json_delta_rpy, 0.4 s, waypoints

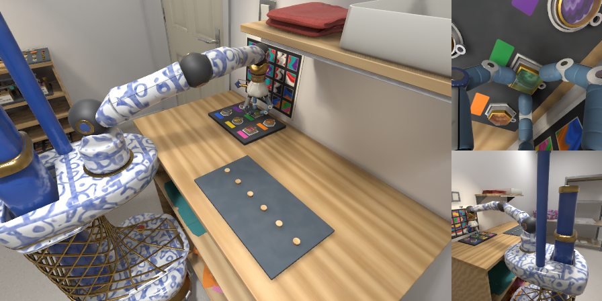R 676 -24 25, 1 0 -100, 100 -2 1, 34, tips 0 -23 132, 23 11 134, -23 11 133. Base. Camera 66 -732 556, 42 66 -63, 84 -55 -2

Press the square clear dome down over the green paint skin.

{"arm": {"position": {"x": -0.6, "y": 0.0, "z": -1.0}, "grip": 0.28, "thumb": {"thumb_x": 0.0, "thumb_y": -4.5, "thumb_z": 0.0}, "index": {"index_x": 2.1, "index_y": 2.7, "index_z": -0.9}, "middle": {"middle_x": -1.7, "middle_y": 2.4, "middle_z": -0.4}}}
